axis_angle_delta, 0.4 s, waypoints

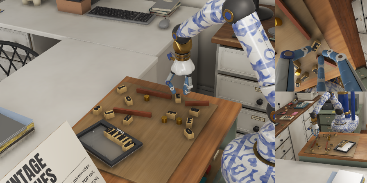R 485 -181 61, -2 -3 -100, -86 -50 3, 25, tips 0 -38 147, 10 6 147, -10 6 147. Base. Camera -111 1139 988, 44 -72 -54, -87 -50 -5

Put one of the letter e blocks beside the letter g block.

position: 0.9 0.3 -2.9; rotation: 0.01 0.33 -0.94 0.5; gripper: 2.5; thumb: 0.0 0.0 0.0; index: 0.0 0.0 0.0; middle: 0.1 0.1 0.0
base: 0.0 0.0 0.0
